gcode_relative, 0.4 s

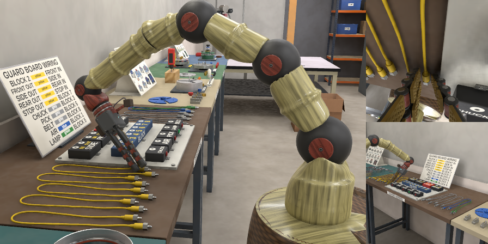R 449 -307 885, -49 43 -76, -36 -89 -27, 23. Base. Camera 573 812 1322, -22 -94 -27, -97 22 1

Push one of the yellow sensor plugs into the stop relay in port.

G91 G1 X0.1 Y0.5 Z0.1 A-0.2 B0.0 C0.1 S0.0
